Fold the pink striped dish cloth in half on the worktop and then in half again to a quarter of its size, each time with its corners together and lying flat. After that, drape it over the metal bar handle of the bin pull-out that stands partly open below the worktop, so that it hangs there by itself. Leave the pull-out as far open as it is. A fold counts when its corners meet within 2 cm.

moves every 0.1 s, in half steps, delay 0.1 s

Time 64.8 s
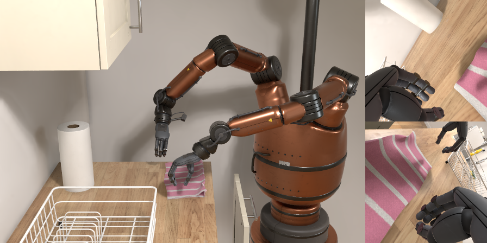C519 R476674672490599499500499400012t511529603i518552605m503556605r489558602e535580695 L495673607487598489599513500022t513478605i518443606m503444605r489443602e598613621

R554496433500498492500t501478500m500517500 L576486510508500494500m500492500
R554498435500498492500t501488500i499511499r500511499e539500471 L576490512508500494500r500495500
R554500437500500492500i499504499m500506499 L574490514508500494500
R552500437500500494500i499501499 L570490514508500494500
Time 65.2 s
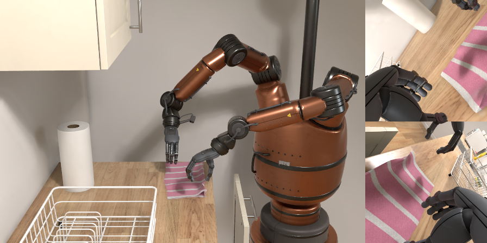C519 R487674658496600499501499400058t512504604i519575606m503574606r490574603e542579690 L511671609491600496600509500039t512486604i518434605m503435605r490434602e612607613

R545500445500500494500 L562490512506500494500
R535500457 L548492511506500496500e542486489
R519500477500500498500 L526496507
hold
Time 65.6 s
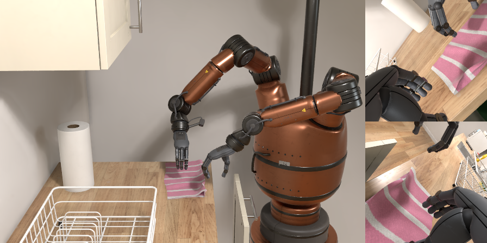C519 R496674647499600499501499400060t512503604i518575605m503576605r490576602e548579686 L523669611494600500600506501039t512487604i518434605m503435605r490434602e623601609

L500500500500500498500
hold
hold
hold
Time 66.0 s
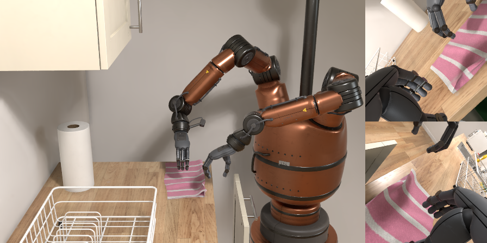C519 R496674646500600499501499400060t512503604i518575605m503576605r490576602e549579685 L523669611495600500600505501039t512487604i518434605m503435605r490434602e624601609

hold
hold
R500500502
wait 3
R498516500
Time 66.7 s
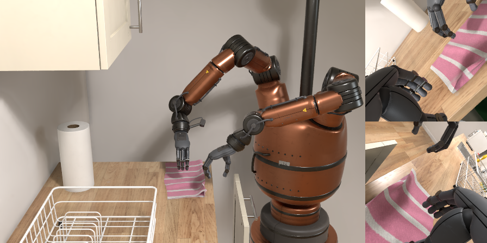C519 R496674647500600499501499400060t512503604i518575605m503576605r490576602e549579685 L524669611495600500600505501039t512487604i518434605m503435605r490434602e624601609

R496532498500498500500
R494540498
R494540500500498500500
R498536500
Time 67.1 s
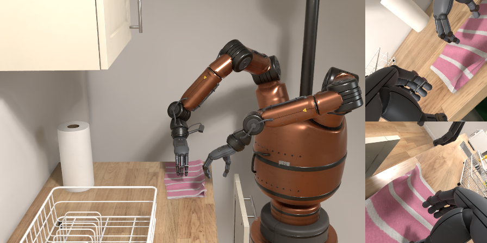C519 R495681646500600499502499400060t512503604i518576605m503576605r490576602e546583685 L523669611495600500600505501039t512487604i518434605m503435605r490434602e624601609

R498528500
R500524500e498524492
R500520500
R502512500
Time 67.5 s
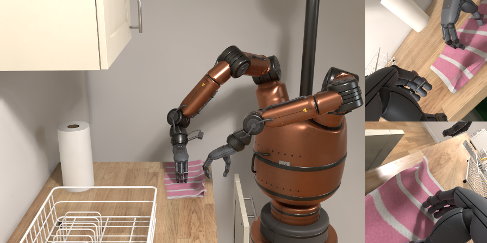C519 R495687646500600499503499400060t512503604i518576605m503576605r490576602e545589684 L524669611495600500600505501039t512487604i518434605m503435605r490434602e624601609

R500504502
R500502502m501500500
Rt501500500
Rt501507500i500495500m500495500r500495500
hold
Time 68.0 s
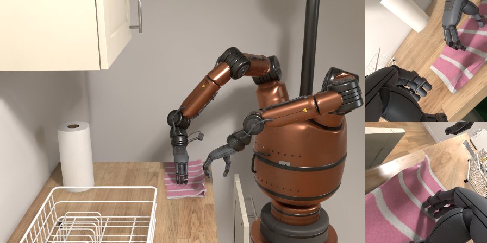C519 R495688646500600499503499400060t512503604i518575605m504576605r490576602e545590683 L524669611495600500600505501039t512487604i518434605m503435605r490434602e624601609

Ri500495500m500495500r500495500
Rt500506500i500495500m500495500r500495500
Rt500506500i500495500m500495500r500495500
Ri500495500m500495500r500495500
